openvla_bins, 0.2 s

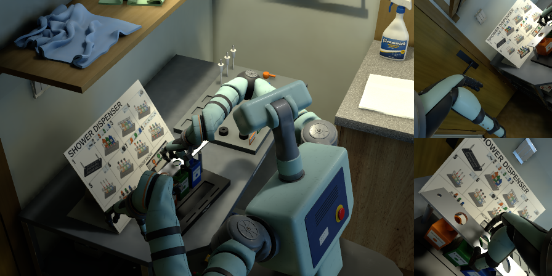R -95 84 1834, 2 78 62, -83 -33 45, 24, tips 13 15 91, 13 66 91, 5 38 53. L -177 210 1389, 2 79 61, 84 32 -45, 81, tips 13 10 103, 18 -89 104, 3 -90 105. Base. Camera 1329, -2 -79 -61

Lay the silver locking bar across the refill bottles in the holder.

127 132 130 123 126 126 29 128 128 128 128 128 128 128 128 128 128 128 128 128 128 128 255 128 128 128 128 128 128 128 128 128 128 128 128
